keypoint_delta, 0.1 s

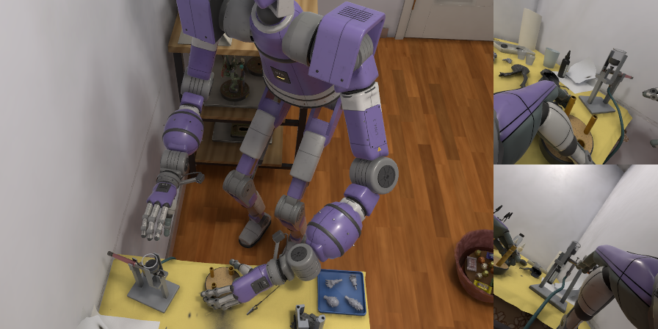R -228 1103 699, -12 60 -79, -9 -80 -59, 96, tips 15 -12 123, 21 106 124, 4 106 125, -13 107 122. L -71 1136 586, -72 55 42, 55 10 83, 96, tips 16 12 123, 21 -106 124, 4 -106 125, -13 -107 121. Base. Camera 1827, 0 76 65, 100 0 0

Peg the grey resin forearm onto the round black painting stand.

Rt500500500 L522489487t500500500i500500500m500499500r500500500 B500500500
